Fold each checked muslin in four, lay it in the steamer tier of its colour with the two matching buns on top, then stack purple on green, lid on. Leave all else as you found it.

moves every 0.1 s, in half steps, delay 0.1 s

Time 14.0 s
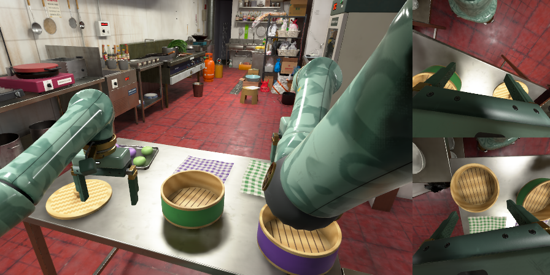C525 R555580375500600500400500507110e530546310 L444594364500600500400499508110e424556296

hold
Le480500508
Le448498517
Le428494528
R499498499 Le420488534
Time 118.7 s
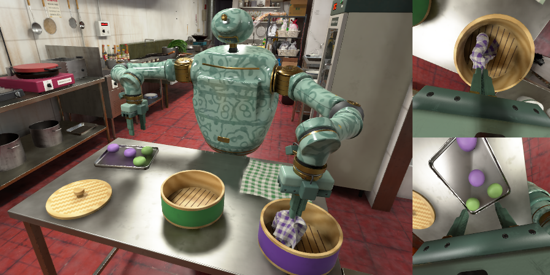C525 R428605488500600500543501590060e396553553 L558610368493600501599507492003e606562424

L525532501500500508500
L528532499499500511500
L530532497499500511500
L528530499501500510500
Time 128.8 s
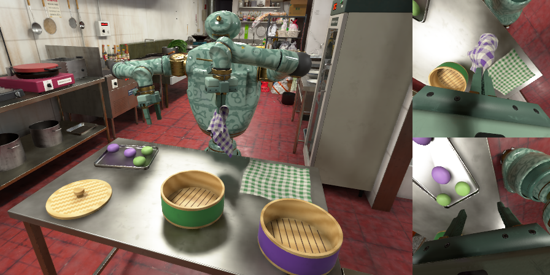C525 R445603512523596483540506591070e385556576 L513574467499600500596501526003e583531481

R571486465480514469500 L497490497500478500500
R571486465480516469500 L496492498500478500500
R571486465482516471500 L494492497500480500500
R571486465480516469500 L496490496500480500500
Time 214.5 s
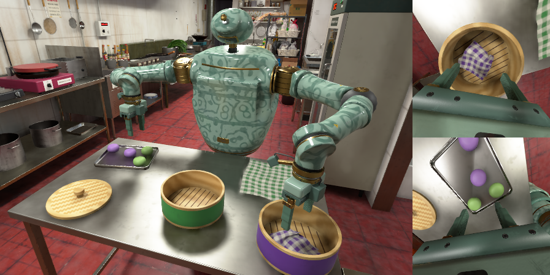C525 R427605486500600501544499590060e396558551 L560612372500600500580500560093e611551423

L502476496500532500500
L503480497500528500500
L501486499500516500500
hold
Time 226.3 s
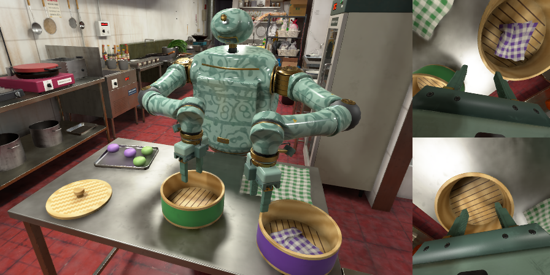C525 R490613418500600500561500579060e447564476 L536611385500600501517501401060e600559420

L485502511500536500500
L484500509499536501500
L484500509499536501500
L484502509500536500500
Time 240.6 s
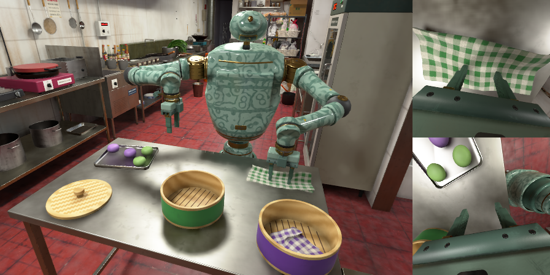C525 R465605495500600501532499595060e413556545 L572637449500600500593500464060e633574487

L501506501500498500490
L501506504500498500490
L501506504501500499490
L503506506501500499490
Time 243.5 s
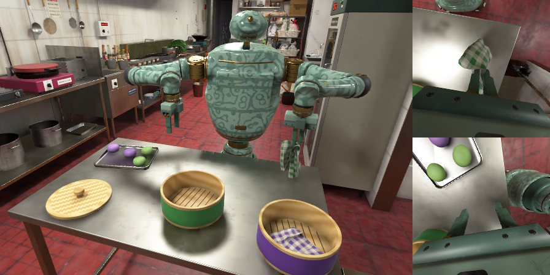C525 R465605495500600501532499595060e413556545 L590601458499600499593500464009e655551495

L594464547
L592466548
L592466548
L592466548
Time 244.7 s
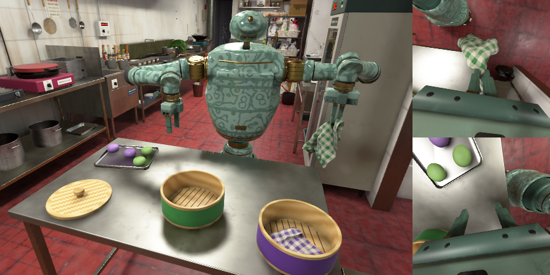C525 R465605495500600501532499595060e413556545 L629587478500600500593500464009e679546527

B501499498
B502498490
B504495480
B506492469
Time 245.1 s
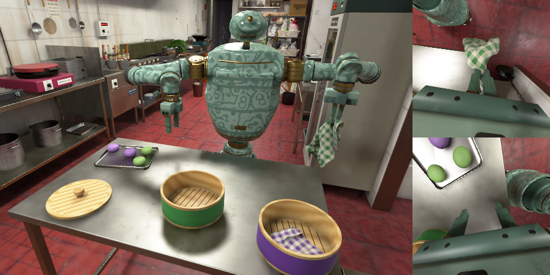C525 R463605496500600501534499594060e410556549 L626587476500600500593500462009e677546523

B509489460
B511487451
B512484443
L499498501 B513482436
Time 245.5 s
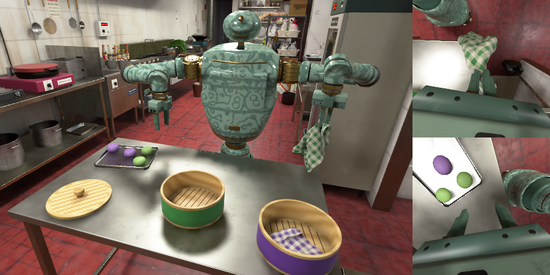C525 R446605505500600501546499589060e400556565 L606587463500600500587500450009e660546501

B514481431
B516480425
B516479422
B516478422
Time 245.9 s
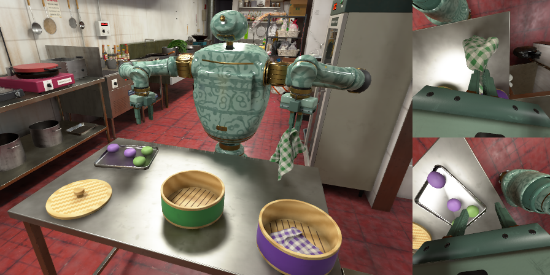C525 R422605524500600501564499577060e390556593 L569587449500600500574500433009e629546473

B516478422
B516478421
B515479424
B515481430
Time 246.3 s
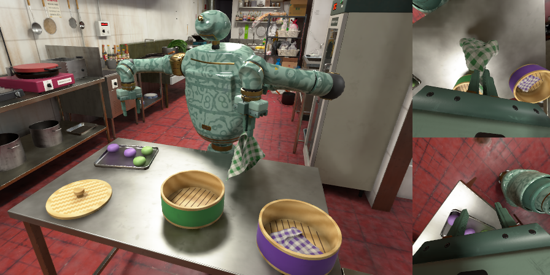C525 R401605550500600501580499559060e387556625 L526587443500600500556500417009e591546452

B514483436
B512484442
B510486450
B509489458
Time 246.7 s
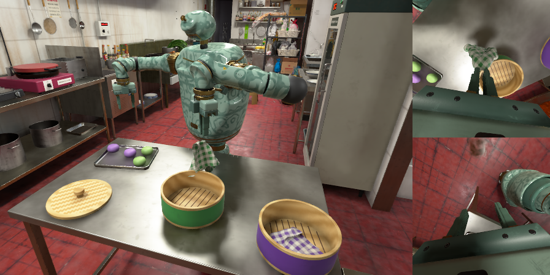C525 R389605574500600501590499543060e389556649 L491587445500600500540500408009e559546442

B507492469
B505494479
B502497490
hold
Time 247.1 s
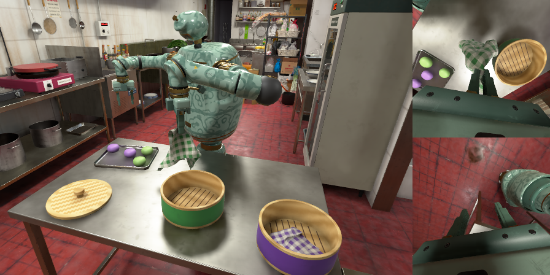C525 R385605586501600501594499535060e391556658 L476587448500600500532500405009e546546440

hold
hold
hold
hold
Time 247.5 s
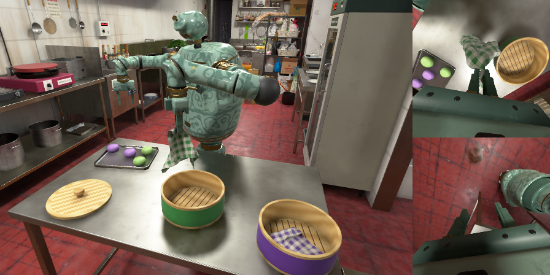C525 R386605586500600501594499535060e391556658 L476587448500600500531500405009e546546440

hold
hold
hold
hold
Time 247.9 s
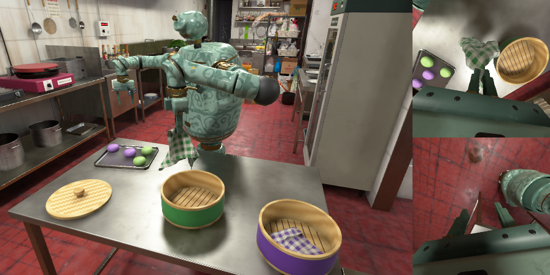C525 R386605586500600501594499535060e391556658 L476587448500600500531500405009e546546440

hold
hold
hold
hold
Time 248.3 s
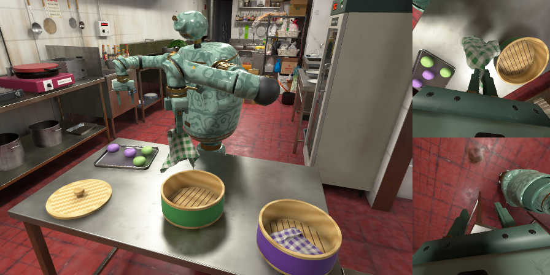C525 R386605586500600501594499535060e391556658 L476587448500600500531500405009e546546440

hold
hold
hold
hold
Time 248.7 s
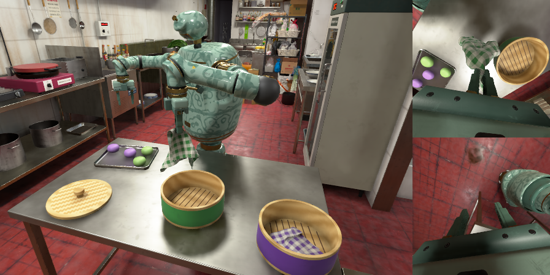C525 R386605586500600501594499535060e391556658 L476587448500600500531500405009e546546440

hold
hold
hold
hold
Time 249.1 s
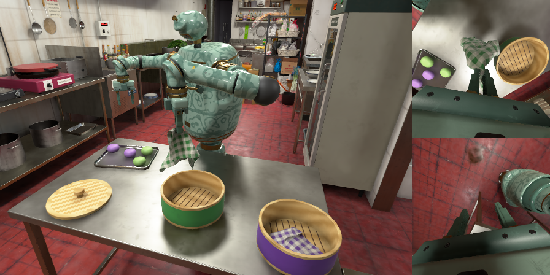C525 R386605586500600501594499535060e391556658 L476587448500600500531500405009e546546440

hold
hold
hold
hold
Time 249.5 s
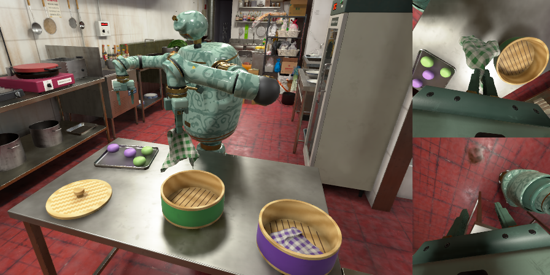C525 R386605586500600501594499535060e391556658 L476587448500600500531500405009e546546440

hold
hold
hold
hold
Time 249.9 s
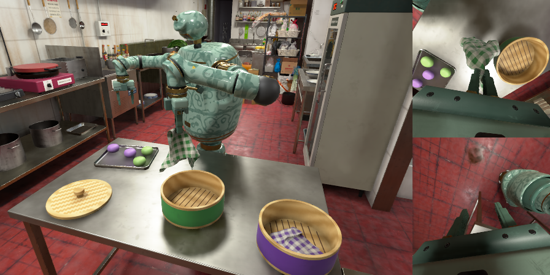C525 R386605586500600501594499535060e391556658 L476587448500600500531500405009e546546440

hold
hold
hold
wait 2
L497478503500490500500
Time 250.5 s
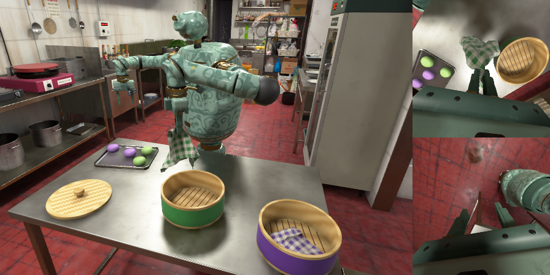C525 R386605586500600501594499535060e391556658 L476587448500600500531500405009e546546440

L494456505500480500500
L490442509500472500500
L485434513500468500500
L481434515500466500500
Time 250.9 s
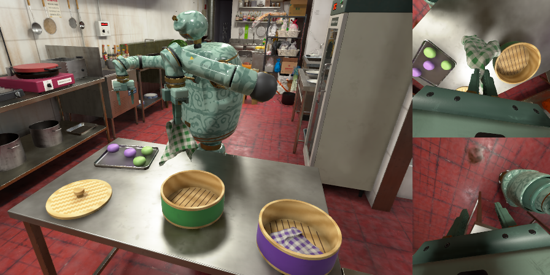C525 R386605586500600501594499535060e391556658 L474575450500600500550500413009e542542439

L476442519500466500500
L478458517500464500500
L481472515500464500500
L481480515500464500500
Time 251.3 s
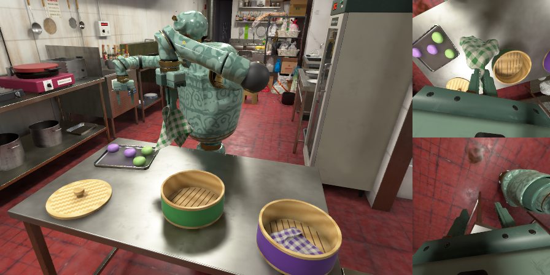C525 R386605586500600501594499535060e391556658 L469565454500600500571500430009e536535439

L479482516500464500500
L478482517500464500500
L478484520500466500500
L476486521500466500500
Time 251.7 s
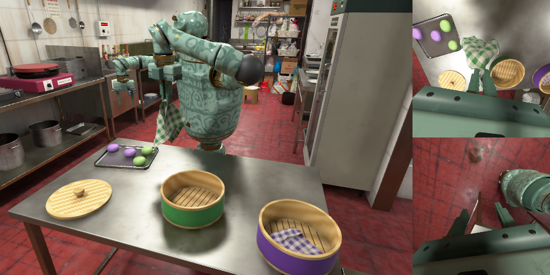C525 R386605586500600501594499535060e391556658 L465562457500600500586500448009e532531440

L473488521500466500500
L473488521500464500500
L473488521500464500500
L476488519499468501500e481468512
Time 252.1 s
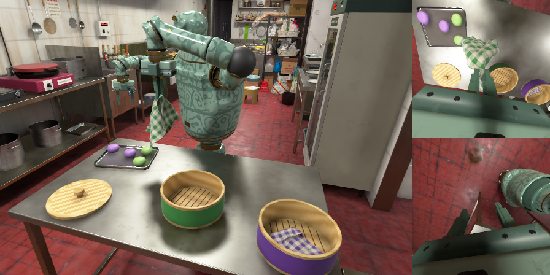C525 R386605586500600501594499535060e391556658 L458559462500600500597500476009e524524441

L482490516499474501500e484470512
L490492509500484500500
hold
hold
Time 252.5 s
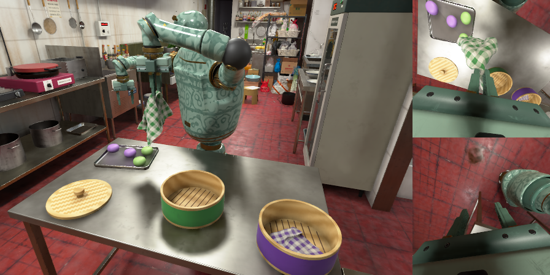C525 R386605586500600501594499535060e391556658 L455558464500600500599500489009e522520443

hold
L501500501
hold
hold
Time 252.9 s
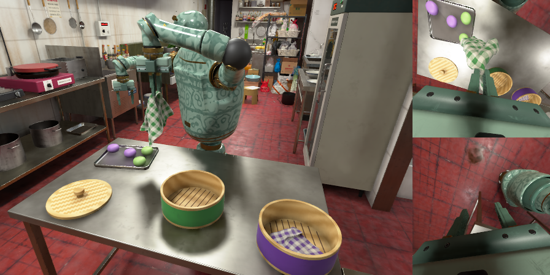C525 R386605586500600501594499535060e391556658 L455558464500600500599500489009e522520443

hold
hold
hold
hold
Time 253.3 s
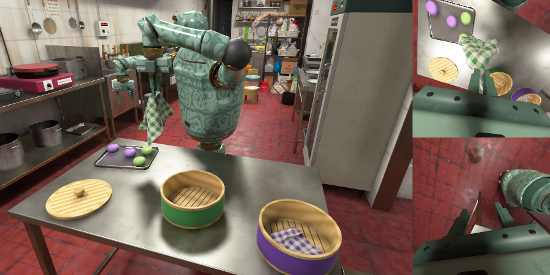C525 R386605586500600501594499535060e391556658 L455558464500600500599500489009e522520443

hold
hold
hold
hold
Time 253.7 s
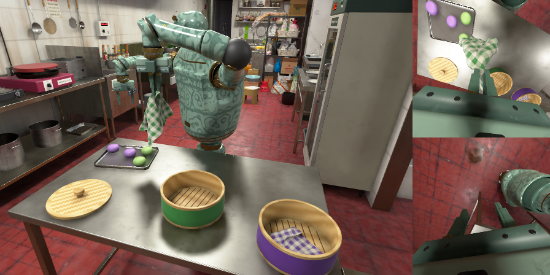C525 R386605586500600501594499535060e391556658 L455558464500600500599500489009e522520443

hold
R513498485500506500485 L482500513
R529496466500512500500 L462502529
R544496444500518500500 L437504546500502500500
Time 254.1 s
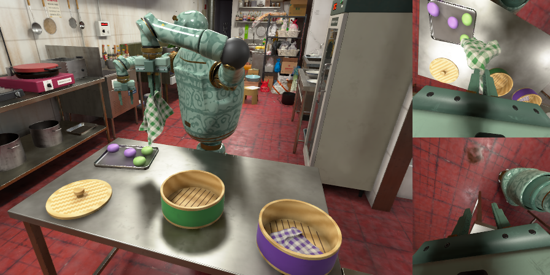C525 R389605582500600501595499531045e389556655 L452558467500600500599500489009e518518443

R557494429499524501500 L421506558
R563492424499526501500 L415506561500502503500
R565492425499524499500 L412506564500502503500
R553494439499520499500 L413506565
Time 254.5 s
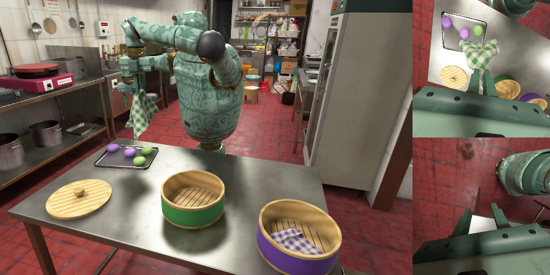C525 R402603567500600500599500513045e381555636 L433560480501600500599499487009e498515450

R536496456499514499500 L412506566500502503500e407502546
R518498478499508499500 L413504565
R507498493 L413504562500502503500
L431504552
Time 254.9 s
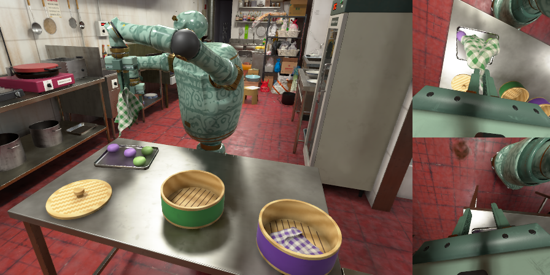C525 R406603561500600500600500506045e380554628 L414561494501600500599499486009e479515462

L450502537500502503500
L474500519
hold
hold
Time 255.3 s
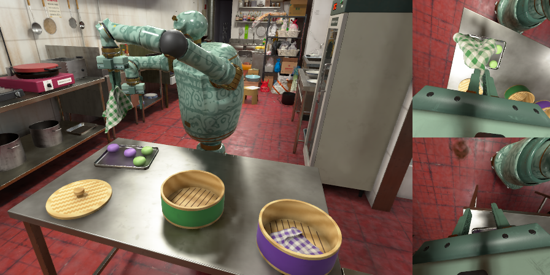C525 R406603561500600500600500506045e380554628 L407561499500600500599500485009e472515467

hold
hold
B500500502
B499500509
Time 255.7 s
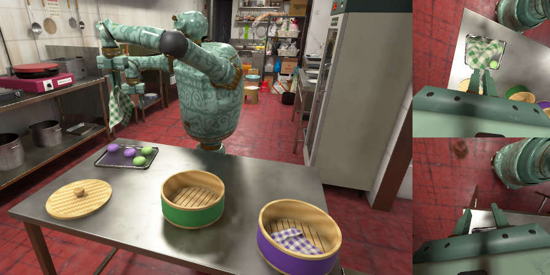C525 R406603561500600500600500507045e379554628 L407561498499600500599501485009e473515467

B498501519
B497501529
B496501538
B495502547
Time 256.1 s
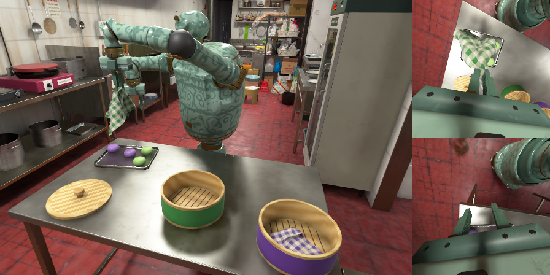C525 R409603553500600500599500515045e377554618 L415561491499600500600501493009e483515465

B494502555
B493502562
B492502567
B492503572
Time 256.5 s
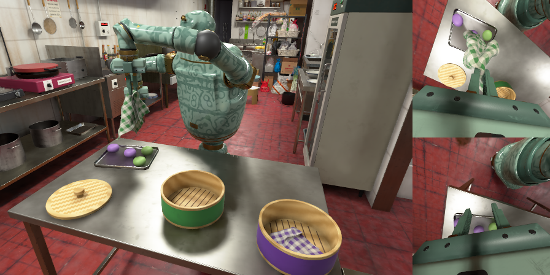C525 R418603536500600500595500533045e375554594 L436561476499600500599501512009e507515463

B491503577
B491502579
B491502580
B491503579
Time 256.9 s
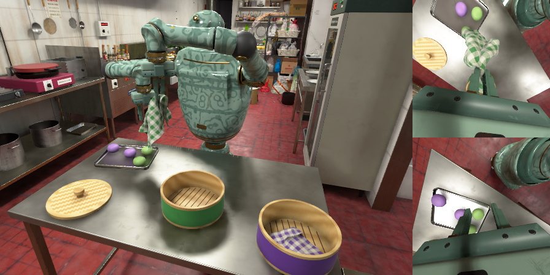C525 R432603520500600500586500551045e376554572 L462561465499600500595501532009e530515466

B491503578
B492502577
B492502573
B492502567
